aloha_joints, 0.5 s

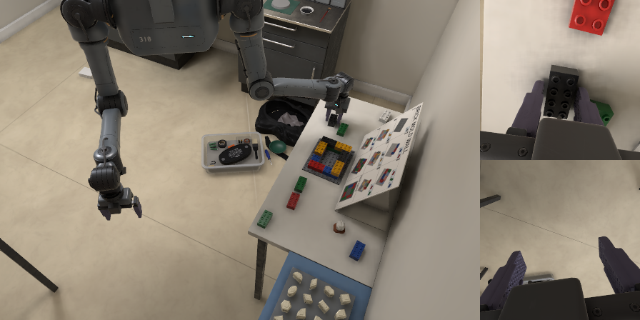R joints 7 0 -6 94 2 -101 4, 468 -206 119, 0 0 -100, 0 -100 0, 94. L joints 2 5 91 81 34 -85 29, 5 648 21, 0 0 -100, 44 90 0, 40. Torso joints 659. Base. Camera 1117 143 1193, -62 5 -79, 9 100 -1
[0.041, 0.079, 1.590, 1.421, 0.586, -1.488, 0.510, 0.43, 0.115, -0.006, -0.104, 1.648, 0.031, -1.764, 0.073, 1.00, 0.659, 0.000, 0.000, 0.000]

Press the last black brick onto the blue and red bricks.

[0.042, 0.079, 1.590, 1.421, 0.585, -1.486, 0.511, 0.02, 0.116, -0.006, -0.104, 1.648, 0.031, -1.763, 0.073, 1.00, 0.659, 0.000, 0.000, 0.000]
